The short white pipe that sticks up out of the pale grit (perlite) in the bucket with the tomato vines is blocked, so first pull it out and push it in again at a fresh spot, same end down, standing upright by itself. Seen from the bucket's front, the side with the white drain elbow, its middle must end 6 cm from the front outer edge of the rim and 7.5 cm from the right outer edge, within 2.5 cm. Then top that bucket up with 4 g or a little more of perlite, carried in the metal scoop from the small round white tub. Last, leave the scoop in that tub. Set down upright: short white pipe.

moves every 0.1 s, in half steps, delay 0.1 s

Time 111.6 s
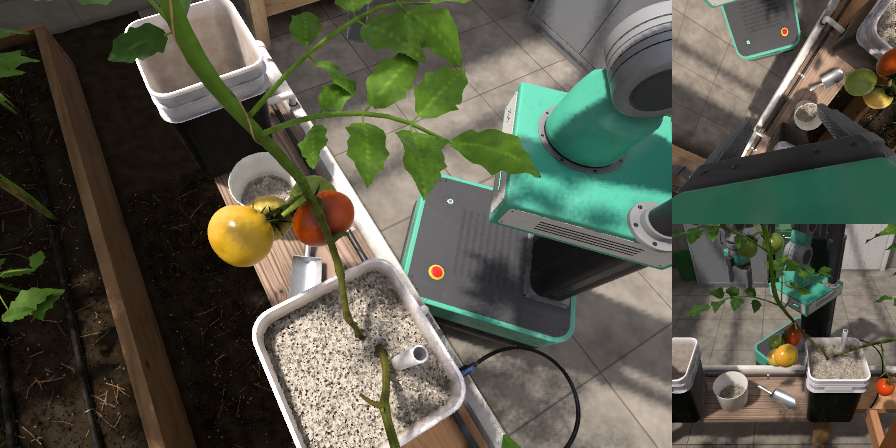C565 R512588380500600500470500405110e604520362

hold
R500502500
R500510500e500512500
R500524500e500524500
R500536500e500536500
R500544500e500540500
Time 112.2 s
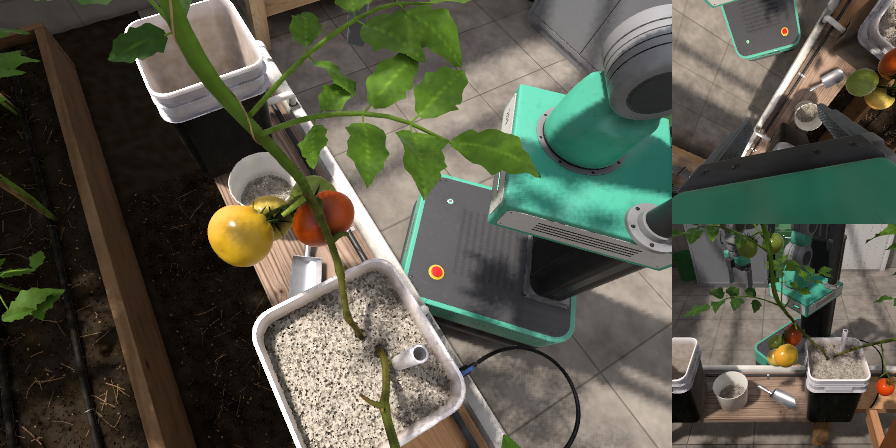C565 R512591380500600500470500405110e604524362

R500552500e500544500
R500554500e500546500
R500548500e500546500
R500542500e500544500
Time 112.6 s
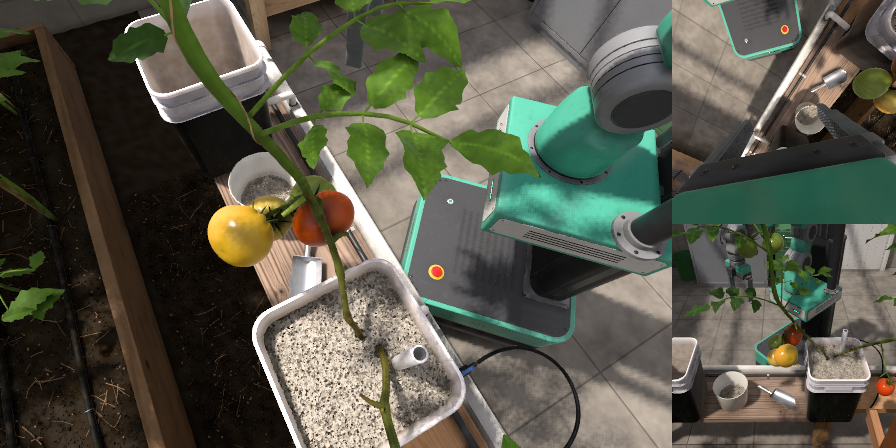C565 R512601380500600500470500405110e604533362

R500544500e500544500
R500542500e500544500
R500544500e500544500
R500544500e500542500
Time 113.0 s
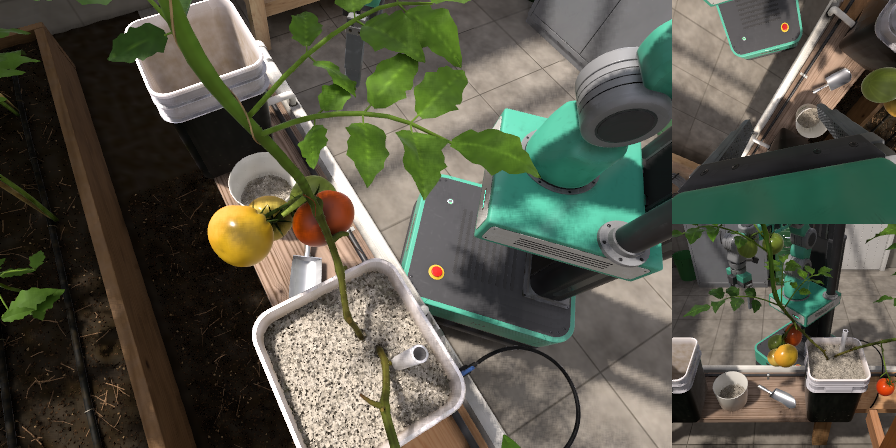C565 R512610380500600500470500405110e604542362

R500544500e500542500
R500540500e500542500
R500540500e500542500
R500542500e500542500
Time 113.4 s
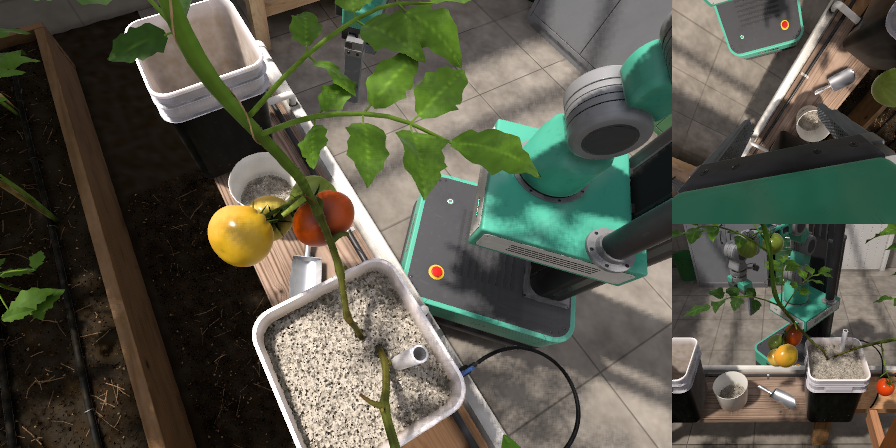C565 R512619380500600500470500405110e604550362

R500542500e500542500
R500540500e500542500
R500540500e500542500
R500540500e500542500
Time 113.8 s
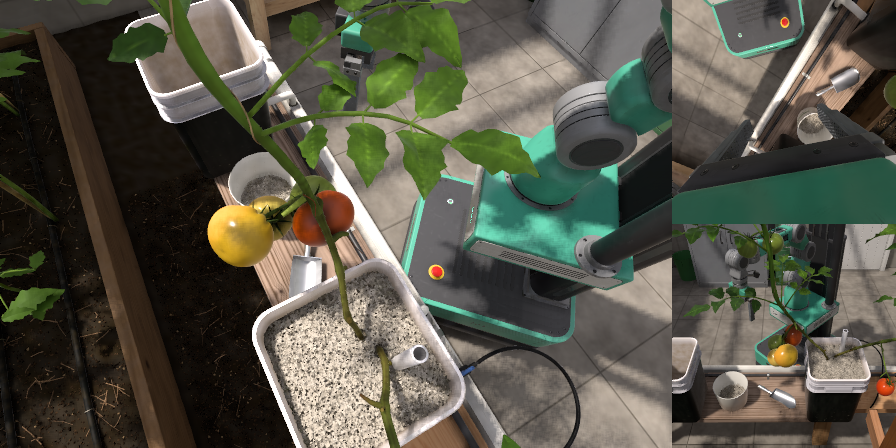C565 R512627380500600500470500405110e604559362

R500540500e500542500
R500538500e500542500
R500530500e500542500
R500520500e500530500
